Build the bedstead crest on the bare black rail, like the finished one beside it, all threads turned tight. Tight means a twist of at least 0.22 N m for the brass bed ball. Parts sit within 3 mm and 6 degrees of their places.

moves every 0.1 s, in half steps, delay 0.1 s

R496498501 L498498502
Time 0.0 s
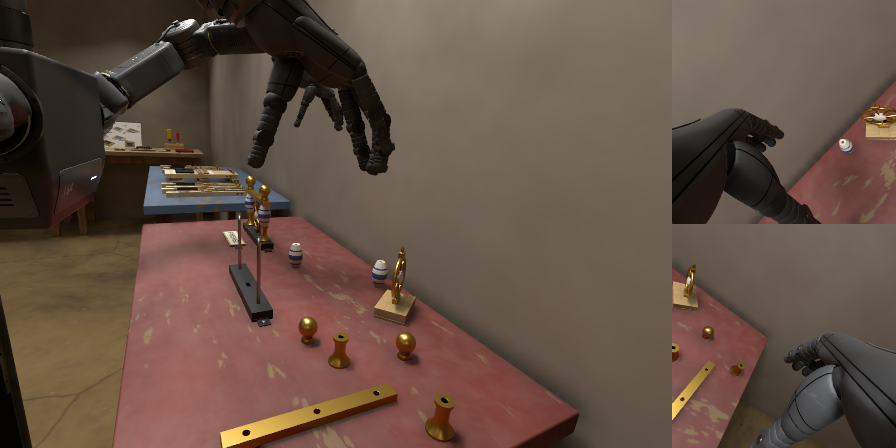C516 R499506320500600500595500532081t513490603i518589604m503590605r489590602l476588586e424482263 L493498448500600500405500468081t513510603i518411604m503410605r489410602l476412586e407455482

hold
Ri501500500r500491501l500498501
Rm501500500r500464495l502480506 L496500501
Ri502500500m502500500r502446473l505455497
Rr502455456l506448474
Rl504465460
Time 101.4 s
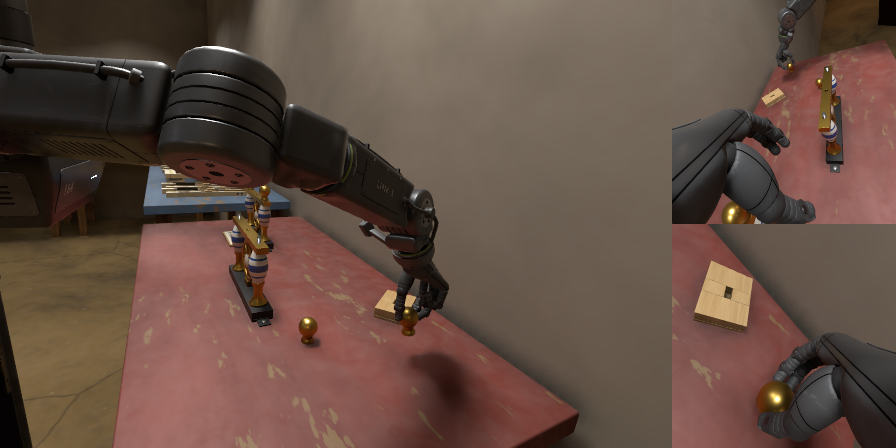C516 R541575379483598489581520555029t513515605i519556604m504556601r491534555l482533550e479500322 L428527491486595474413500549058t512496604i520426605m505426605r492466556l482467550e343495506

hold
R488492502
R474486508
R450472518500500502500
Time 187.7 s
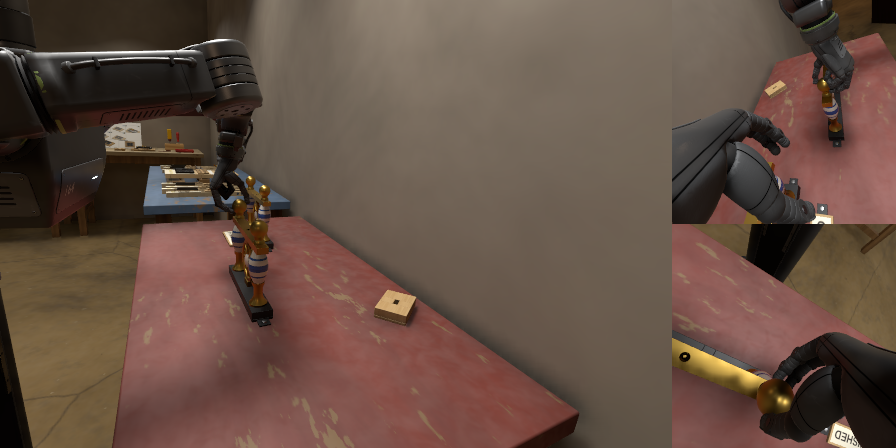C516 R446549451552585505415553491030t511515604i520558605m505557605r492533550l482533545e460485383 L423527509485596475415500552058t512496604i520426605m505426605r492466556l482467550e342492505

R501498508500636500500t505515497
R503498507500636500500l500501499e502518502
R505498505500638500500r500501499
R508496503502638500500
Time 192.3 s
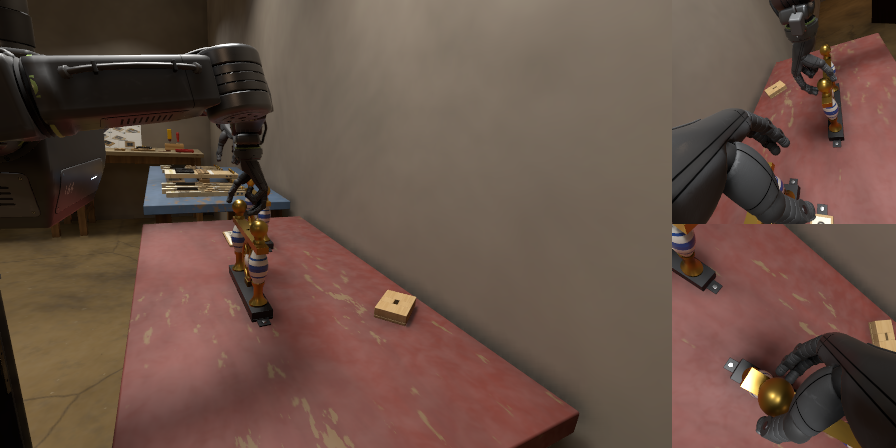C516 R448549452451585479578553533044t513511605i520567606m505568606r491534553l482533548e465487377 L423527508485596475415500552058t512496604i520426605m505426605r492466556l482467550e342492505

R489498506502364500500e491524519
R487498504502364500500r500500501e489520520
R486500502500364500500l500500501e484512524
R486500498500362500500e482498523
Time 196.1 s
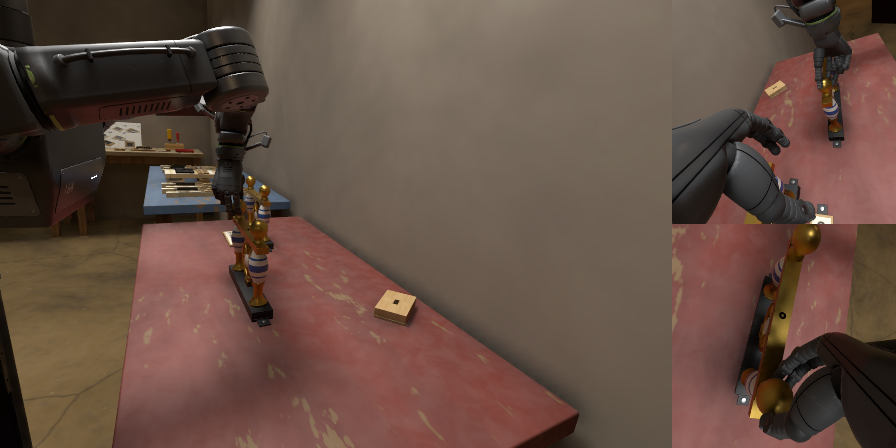C516 R447549450503585552495553415030t512515604i520558605m505558605r491534554l482533548e463483378 L423527508485596475415500552058t512496604i520426605m505426605r492466556l482467550e342492505

R488498502500628500500r500500498l500500498
R489498504500634500500t503511498i499494498r500500498e491520519
R491498507500636500500t503510498r500500498l500500498
R493498507500636500500
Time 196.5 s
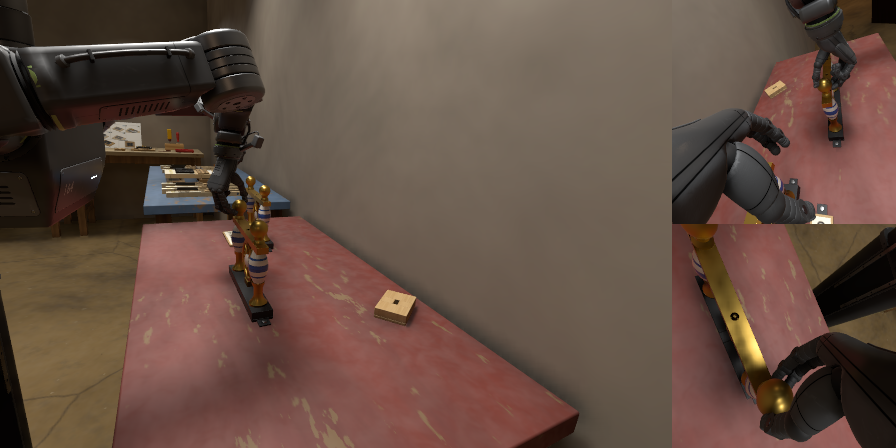C516 R446549450536585538442553438030t511515604i521558606m505557605r492533551l482533546e461483381 L422527508485596475415500552058t512496604i520426605m505426605r492466556l482467550e342492505

R494498509500636500500t504511498r500500498l500501498e491518515
R497498508500638500500t504513498i499493499m499493498r500501498
R499498508500638500500t504515497i499492498m499492497e496520512
R503498509500638500500l500501499e497512508
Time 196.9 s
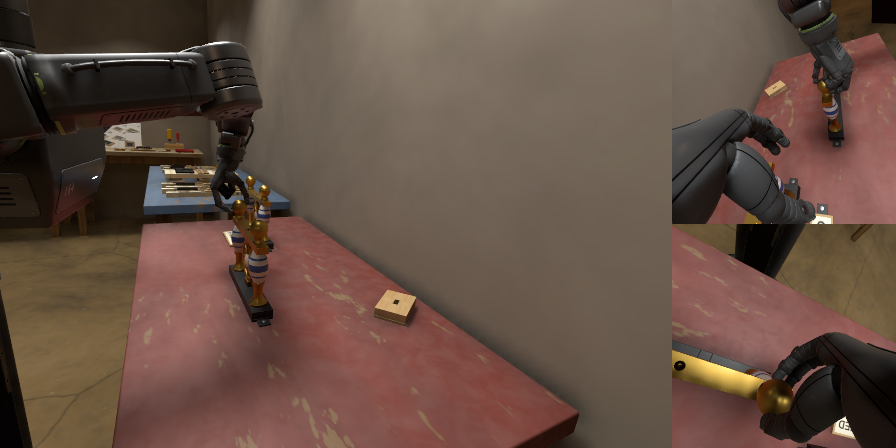C516 R446549451552585500415552499030t511515604i520558605m505557605r492533549l482534544e460486384 L423527508485596475415500552058t512496604i520426605m505426605r492466556l482467550e342492505

R505498507502636500500t505514497r500501499e502512502
R507498505502636498500e504512499
R508498503500636498500e503502496
R510496502500636498500e507508493
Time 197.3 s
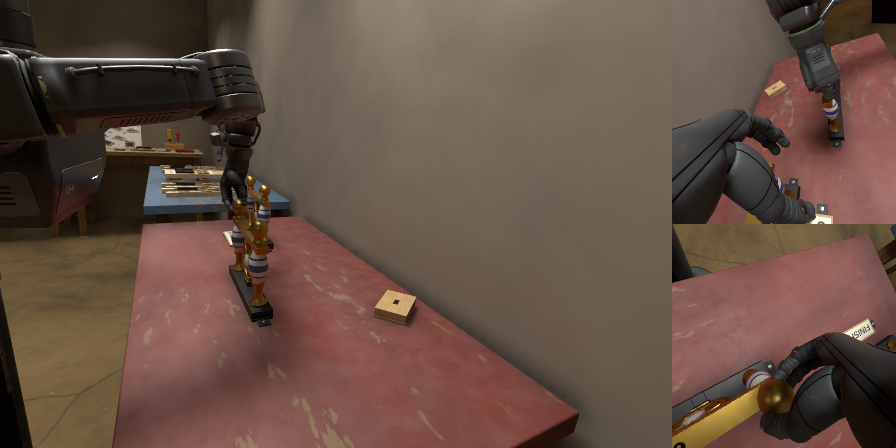C516 R446549452536585462441553561029t512516604i520557605m504557605r492535548l482535543e460488384 L423527508485596475415500552058t512496604i520426605m505426605r492466556l482467550e342492505

R511496498500636500500
R509498495502636500500i498492498r500501499
R509498493500638498500
R510496491500638498500e511496486
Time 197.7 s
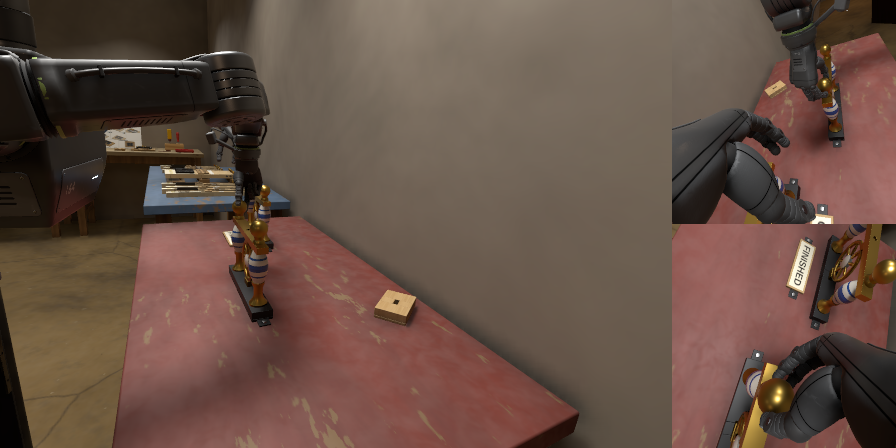C516 R447549452497585447503553585029t512516604i520558605m504558605r492535548l482535543e462489382 L423527508485596475415500552058t512496604i520426605m505426605r492466556l482467550e342492505

R508496489500636498500
R506498487500636500500
R505498485500636500500
R503498484500638500500e502474488
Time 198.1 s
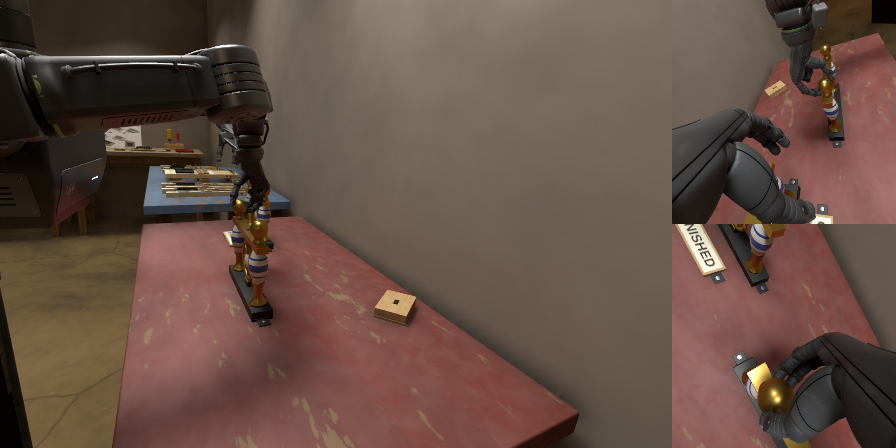C516 R448549452460585466564553556029t513516604i520558605m504558605r492536547l482535543e464487379 L423527508485596475415500552058t512496604i520426605m505426605r492466556l482467550e342492505

R499498484500636500500e504486490
R497498483498636500500e503494492
R495498483498636500500
R494498485498634500500t502513498i499491498m501492498
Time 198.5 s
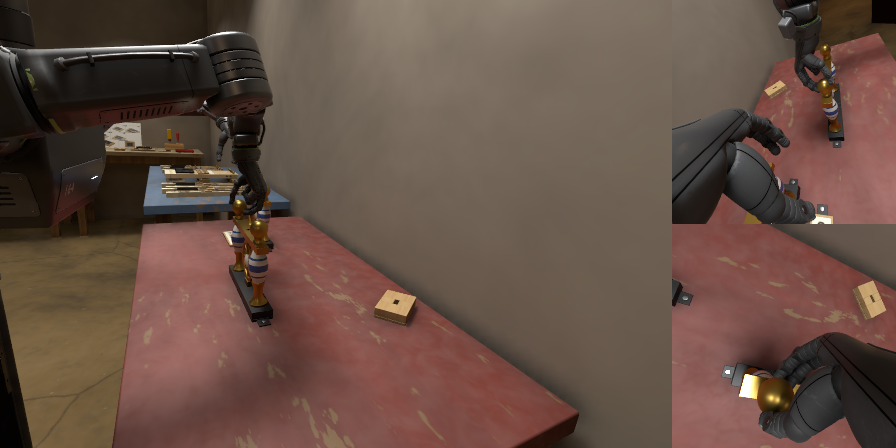C516 R448549451447585506584553492029t513516604i520558605m504557605r492536547l482535543e465484376 L423527508485596475415500552058t512496604i520426605m505426605r492466556l482467550e342492505

R492498487498614500500
R493498491500590500500
R495498493500554500500
R497498495500526500500
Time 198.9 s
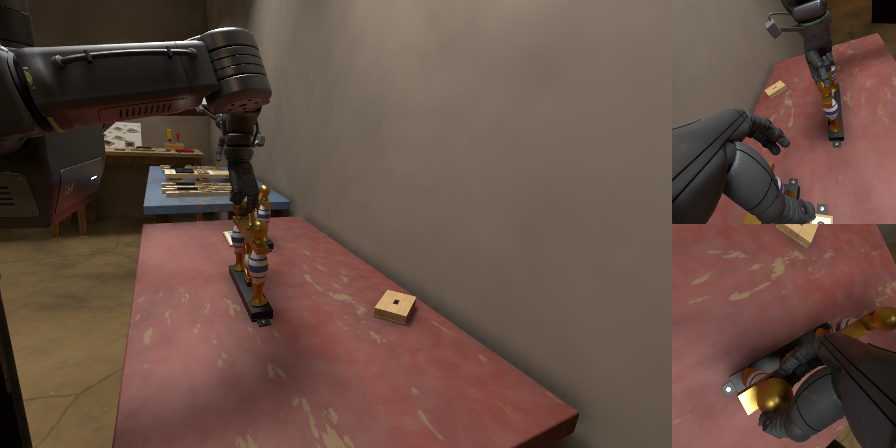C516 R448549450463585538560553440030t513516604i520558605m505557605r492536547l482535543e464483376 L422527508485596475415500552058t512496604i520426605m505426605r492466556l482467550e342492505

hold
Rt501512498i499493498m499494498
Rt501513498i499492498
Rt501514497m500493498
Rt501507499i500496499m500496499
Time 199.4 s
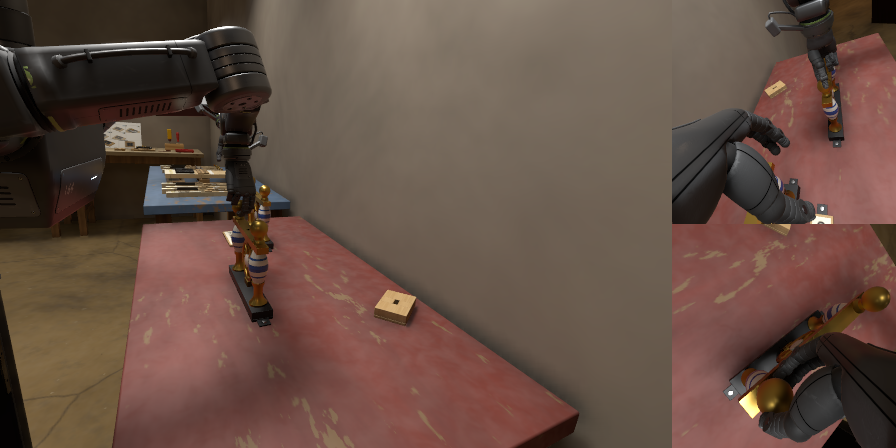C516 R448549450468585542552553433032t513514604i520559606m505558606r492536547l482535543e464483376 L423527508485596475415500552058t512496604i520426605m505426605r492466556l482467550e342492505

Rt501500500i500500501m501500500
Rt500499500i500501500m500501500
Rt500498500i500502500m500502500
R500498498500488500500t500498500m500502500
R502498500500468500500t500497500i500503500m500503500
R504498503500440500500t500496500i500506500m500508500r500500502l500500501e500504502
R503498505500410500500t500498500i500506500r500499503l500499504
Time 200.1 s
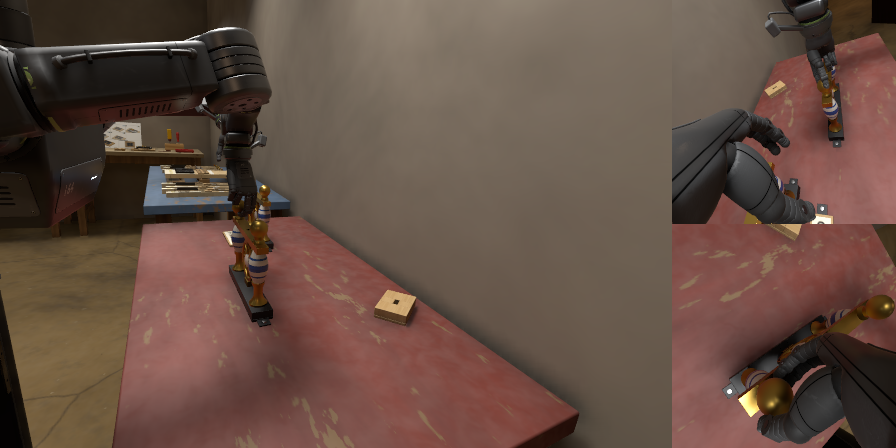C516 R448549450463585538559553439037t513512604i520562605m505561606r492536547l482535543e464483376 L423527508485596475415500552058t512496604i520426605m505426605r492466556l482467550e342492505

R503498507500388500500t500500501r500498504
R503498509500376500500t500501500r500499505l500499502
R501500508502374500500r500499503l500500501e501520508
R499500508502372500500l500500501e498520510
